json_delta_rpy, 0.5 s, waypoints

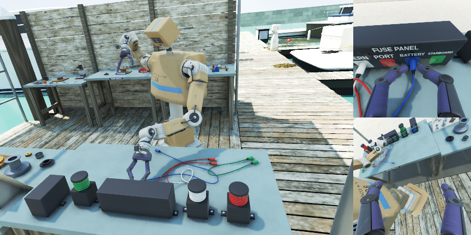R 222 -282 1283, 42 54 -73, 46 -82 -34, 126, tips 0 -74 146, 0 74 147. L 594 464 925, 65 52 -56, 62 -78 0, 19, tips 0 19 146, 0 -16 146. Base. Camera 879 1206 1562, -53 -74 -41, -78 61 -8

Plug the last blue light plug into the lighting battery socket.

{"right": {"position": {"x": -1.2, "y": 0.6, "z": 0.1}, "rotation": {"roll": -0.1, "pitch": 0.0, "yaw": 0.0}}, "left": {"position": {"x": -80.6, "y": -44.5, "z": 26.5}, "rotation": {"roll": 4.3, "pitch": -5.4, "yaw": -34.4}, "grip": 0.17, "thumb": {"thumb_x": 0.0, "thumb_y": 0.7, "thumb_z": 0.6}, "index": {"index_x": 0.0, "index_y": -2.3, "index_z": 0.0}}}
